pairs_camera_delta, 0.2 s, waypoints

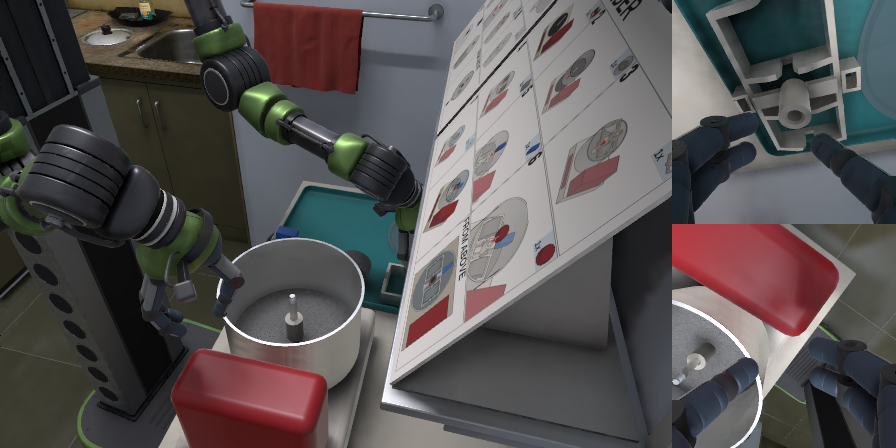R -173 113 613, 0 78 63, -91 26 -31, 35, tips 0 -27 145, 12 25 146, -12 25 146. L 176 70 943, 28 86 43, 60 -51 61, 37, tips 0 28 146, 12 -26 147, -12 -27 147. Base. Camera 1556, 0 -77 -63

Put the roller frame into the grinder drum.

R: position x=-1 y=+1 z=-4 rotation rx=+0.3 ry=-0.6 rz=-0.1 thumb thumb_x=+0 thumb_y=+1 thumb_z=+0 index index_x=+0 index_y=+0 index_z=+0 middle middle_x=+0 middle_y=+0 middle_z=+0 | L: position x=+9 y=+4 z=+13 rotation rx=+0.0 ry=+0.0 rz=-0.3 grip=+1 thumb thumb_x=+0 thumb_y=-1 thumb_z=+0 index index_x=+0 index_y=+0 index_z=+0 middle middle_x=+0 middle_y=+0 middle_z=+0 | base forward=-1 left=-1 turn_left=+0.0
